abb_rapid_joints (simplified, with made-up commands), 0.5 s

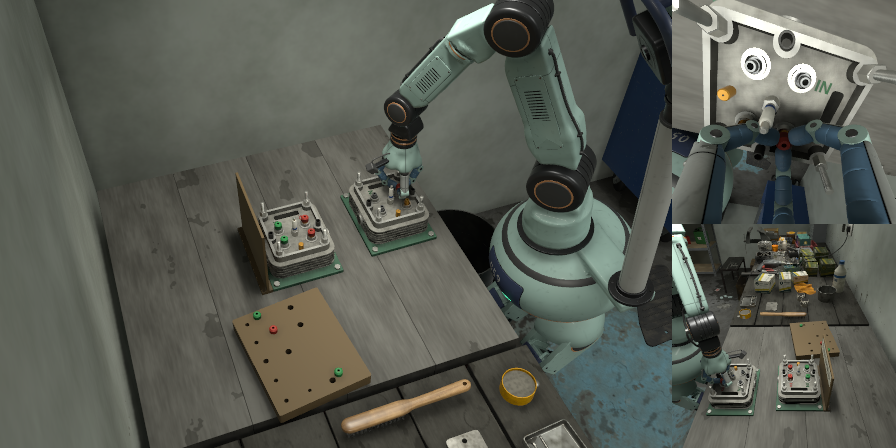R joints 47 10 133 13 31 46, 212 -246 76, -1 1 -100, -24 -97 0, 12, tips 0 -14 132, 13 7 131, -12 6 132. Torso joints 238. Base. Camera 791 885 1287, -24 -64 -73, -94 34 1
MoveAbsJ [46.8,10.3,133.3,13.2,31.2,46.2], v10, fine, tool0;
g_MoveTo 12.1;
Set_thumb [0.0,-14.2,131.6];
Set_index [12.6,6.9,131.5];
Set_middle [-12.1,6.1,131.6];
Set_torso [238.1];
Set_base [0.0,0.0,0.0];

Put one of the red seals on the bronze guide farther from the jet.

g_MoveTo 19.2;
Set_thumb [0.0,-17.5,131.9];
Set_index [16.1,9.0,131.8];
Set_middle [-15.8,8.9,132.1];
Set_base [0.0,0.1,0.0];
